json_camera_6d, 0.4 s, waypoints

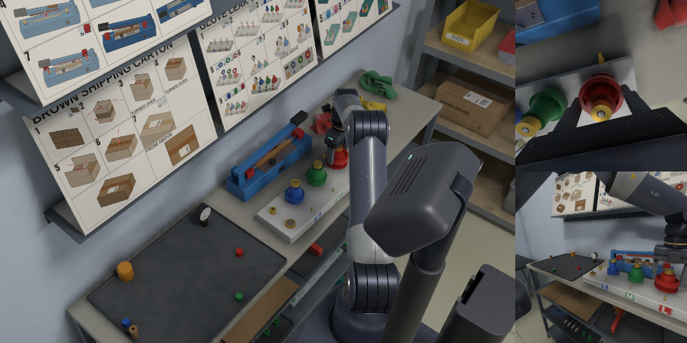R 264 -58 1737, 0 71 71, 65 -53 54, 74. Base. Camera 2114, 0 -70 -71
{"arm": {"position": [0.264, -0.058, 1.737], "rotation": [-0.757, -0.464, 0.460, 0.653, -0.534, 0.537], "gripper": 0.074}, "base": [0.000, 0.000, 0.000]}

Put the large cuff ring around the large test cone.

{"arm": {"position": [0.264, -0.047, 1.747], "rotation": [-0.757, -0.465, 0.459, 0.653, -0.534, 0.537], "gripper": 0.065}, "base": [0.000, 0.000, 0.000]}
